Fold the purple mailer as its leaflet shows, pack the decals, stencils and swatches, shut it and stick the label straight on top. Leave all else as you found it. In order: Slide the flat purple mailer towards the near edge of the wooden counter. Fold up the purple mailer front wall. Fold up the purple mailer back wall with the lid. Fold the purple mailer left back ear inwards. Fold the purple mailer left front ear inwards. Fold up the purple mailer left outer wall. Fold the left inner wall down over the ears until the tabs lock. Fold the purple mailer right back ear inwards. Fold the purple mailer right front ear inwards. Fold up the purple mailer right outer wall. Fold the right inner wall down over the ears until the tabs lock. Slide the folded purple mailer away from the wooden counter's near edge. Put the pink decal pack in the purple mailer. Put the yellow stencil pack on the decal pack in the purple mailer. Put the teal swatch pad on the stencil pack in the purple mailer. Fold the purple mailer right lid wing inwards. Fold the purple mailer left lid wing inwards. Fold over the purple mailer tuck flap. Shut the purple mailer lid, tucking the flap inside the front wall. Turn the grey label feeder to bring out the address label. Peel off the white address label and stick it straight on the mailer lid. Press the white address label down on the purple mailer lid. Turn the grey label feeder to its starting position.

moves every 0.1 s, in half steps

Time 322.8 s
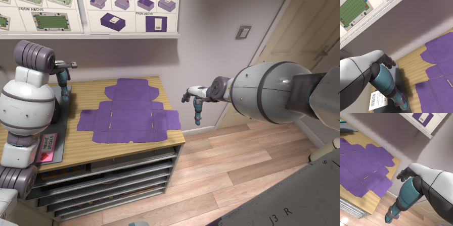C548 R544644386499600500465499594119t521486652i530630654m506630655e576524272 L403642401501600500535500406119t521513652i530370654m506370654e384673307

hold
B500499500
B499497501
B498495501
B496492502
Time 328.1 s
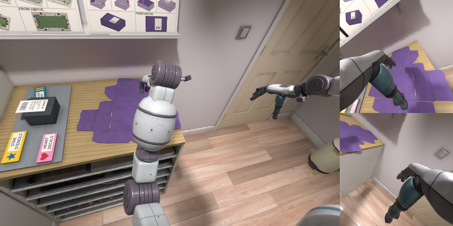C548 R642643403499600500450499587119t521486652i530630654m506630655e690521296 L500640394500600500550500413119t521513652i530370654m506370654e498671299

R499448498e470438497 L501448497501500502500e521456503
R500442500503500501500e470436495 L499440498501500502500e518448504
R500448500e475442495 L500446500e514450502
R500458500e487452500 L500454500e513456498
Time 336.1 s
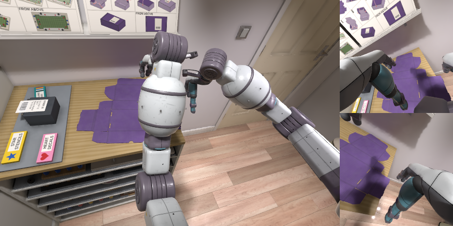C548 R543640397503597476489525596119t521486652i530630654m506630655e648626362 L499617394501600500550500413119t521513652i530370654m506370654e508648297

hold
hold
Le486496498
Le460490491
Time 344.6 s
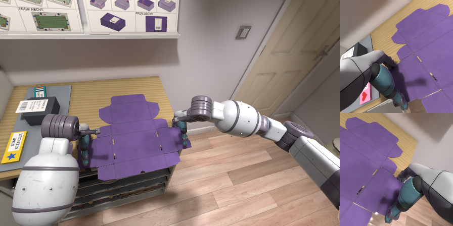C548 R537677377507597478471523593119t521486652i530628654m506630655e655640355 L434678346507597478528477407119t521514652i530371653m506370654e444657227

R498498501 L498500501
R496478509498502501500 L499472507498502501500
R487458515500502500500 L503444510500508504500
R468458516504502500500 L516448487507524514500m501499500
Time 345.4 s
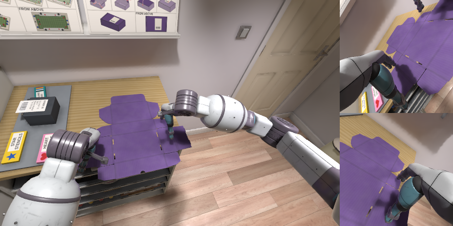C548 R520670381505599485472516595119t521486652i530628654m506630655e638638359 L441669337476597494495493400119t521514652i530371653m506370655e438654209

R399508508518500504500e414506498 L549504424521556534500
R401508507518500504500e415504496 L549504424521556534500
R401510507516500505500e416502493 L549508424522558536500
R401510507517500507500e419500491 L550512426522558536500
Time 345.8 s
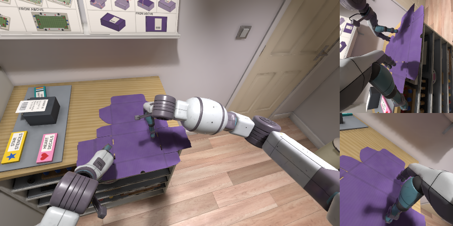C548 R498671383501600496472504596119t521486652i530628654m506630655e619639358 L450669322454585525455502411119t521514652i530371653m506369655e435648179

R409514505516500505500 L555518430524556535500
R437526504513498504500 L565530443530556532500
R468536503 L576542455533556530500
R490542503504500503500 L589556469537556529500
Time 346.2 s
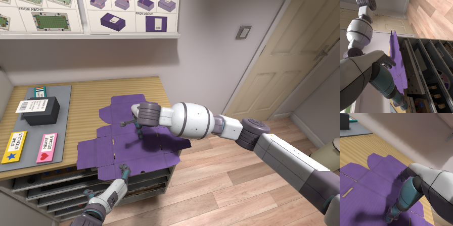C548 R484676384499600505472495596119t521486652i530628654m506630655e607640355 L464674311453563561422502437119t521514652i530371653m506369655e435634155

R499538503 L597566480537554524500
R500534500 L589574491532544520500
R500528500 L575574503525532514500
R502526499 L560572517513518507500
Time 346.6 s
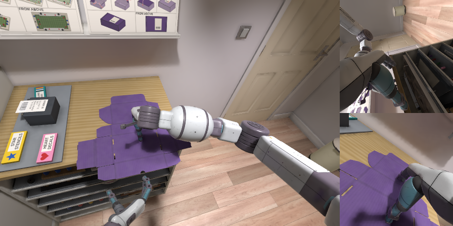C548 R484681385498600504472496596119t520485651i530628654m506630655e607643354 L485689311469538587406500467119t521514652i530371653m506369655e438637152

R502524499 L542564530
L519542547
Rt502501500 L499518556
L487504563
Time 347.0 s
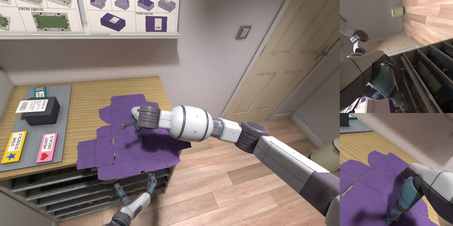C548 R484681385498600504472496596119t520485651i530628654m506631654e607643354 L489696321470537588405500468119t521514652i530371653m506369655e440648161

L487498558
Rt503502501 L493482530
L502466499
L502456490m499500500
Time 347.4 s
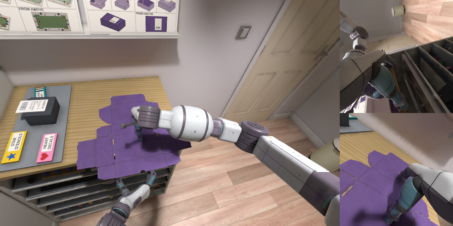C548 R484681385498600504472496596119t520485651i530628654m506630654e607643354 L488693326470538588405500468119t521514652i530371653m507370655e438648167

Rt503503501 L499452498
L496452511
Rt504503501m500498501 L494454519m497500499
L492458524498500496500
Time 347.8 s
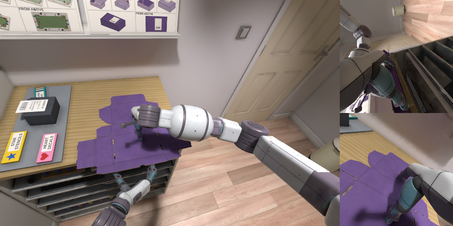C548 R484681385499600503472497596119t521485651i530628654m506630655e607643354 L488683327470538587405498468119t521514652i530371653m509370655e435644168

L489462532495500494500e481480534
Rt504504501m500499500 L486468538484498490500m495499500e481480547
Rt504504501 L485474541473498487500e482486558
Rt504505501 L484476544468498485500m494499500e484490566
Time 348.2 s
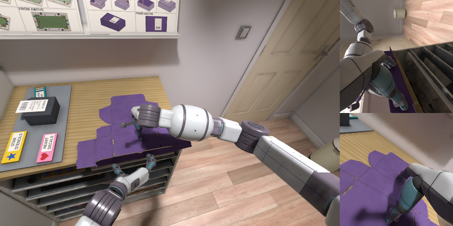C548 R484681384499600503471497596119t521486651i530628654m506631654e607643354 L486676333473553581405499470119t521514652i530371653m508369654e431638178

L485484546465496484500m493500501e487492572
L483490547466496486500
Rt504505501m500497500 L483498547466496486500m496501501
L484506544466498486500
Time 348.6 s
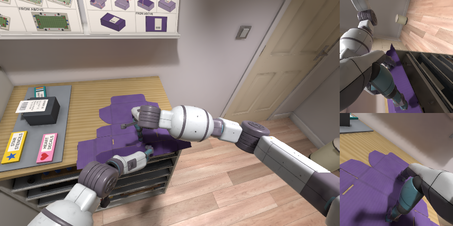C548 R484681384499600503471497596119t521487651i530628654m506631654e607643354 L484675341479573565405500469119t521514652i530371653m503369654e429637194

L485508541467498487500m498502500
Rt504504501m500497501 L486514538468496489500
Rm500496501 L487516533473496491500m500502500
L492512511493496499500
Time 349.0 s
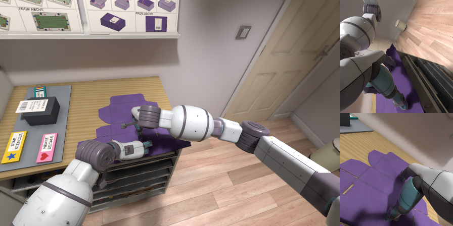C548 R484681384498600503471497596119t522489652i530628654m506630654e607643354 L483676346486585550404501471119t521514652i530371653m505370653e429637208

L498508487515494508500m499501502
L503506474529494513500
L506504468531496513500
Rm500499501 L509506464531498513500m501502501
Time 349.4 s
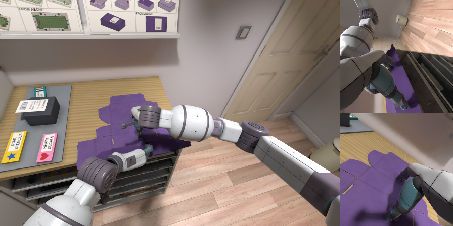C548 R484681384498600503471497596119t522489652i530628654m506629654e608643354 L484675341478572566405500469119t521514652i530371653m503369655e429637196

L509510464533498513500m502502500
L507516465533500513500m502502500
Rt504502500 L508520467532500511500m502501500
L507524470530500512500
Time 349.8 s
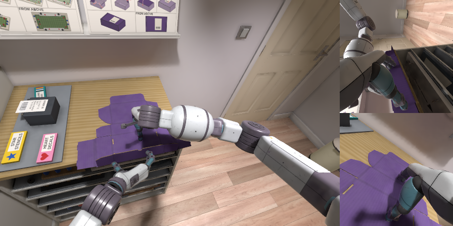C548 R484681384498600503471497596119t522489652i530628654m506629655e608643354 L485676334473554580405500468119t521514652i530371653m505371655e431639180

Rm501500500 L508524471530500510500
Rt506504501 L509518469521500507500
L509512469513502504500m500499499
Rt505504501m500500501 L504506482
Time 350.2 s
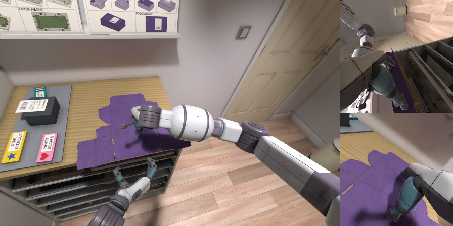C548 R484681384498600503471497596119t522488651i530628654m506630654e608643354 L488678327471538588405500469119t521514652i530371653m506370655e435642169

hold
Rt504504501 L497504504
Rt502499501
Rt500497500i500501500
Rt500501501i500499501m500499500
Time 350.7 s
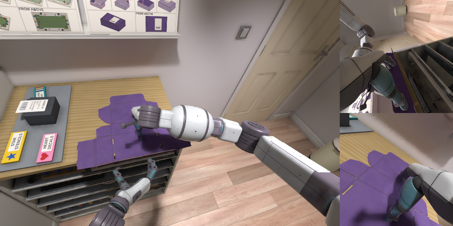C548 R484681385498600504471496596119t522488652i530628654m506628655e608643354 L488678327471538588405500469119t521514652i530371653m506370654e435642168

Rt500505501i500496501m500499500 L497504504
Rt500505502i500498501 L496504504
Rt501503502i500502500m500501500 L495504503
Rt501501501
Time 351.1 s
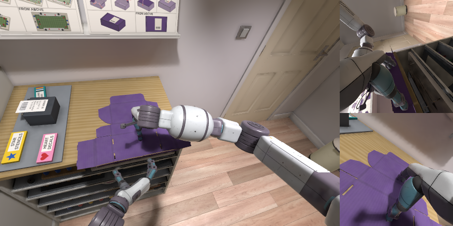C548 R483681384498600503472496596118t520489653i530625655m506629655e607643354 L487679327471538588405500469119t521514652i530371653m506370654e435642168

Rt501500500i500503499
Rt501499500 L497502504
R500514500t501505502i500493501m500494500 L499488503t500503499i500496499m500497499
R501480502t501515503i500487502m500491500e503486510 L500448500500498500500t500507497i500493497m500493497
